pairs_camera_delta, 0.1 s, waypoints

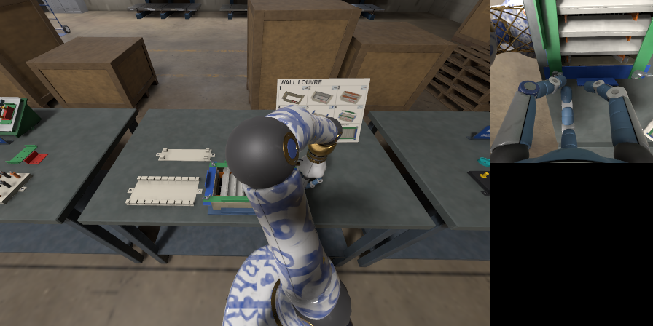R 220 80 687, 0 66 75, 53 -64 56, 21, tips 0 -18 147, 12 26 147, -9 -4 141. Base. Head 0 49. Camera 1544, 0 -66 -75

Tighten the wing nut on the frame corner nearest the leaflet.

position x=-1 y=-26 z=+16 rotation rx=+0.0 ry=+0.9 rz=+0.9 grip=-2 index index_x=+1 index_y=-13 index_z=+0 middle middle_x=-6 middle_y=+12 middle_z=+6 | base forward=+0 left=+0 turn_left=+0.0
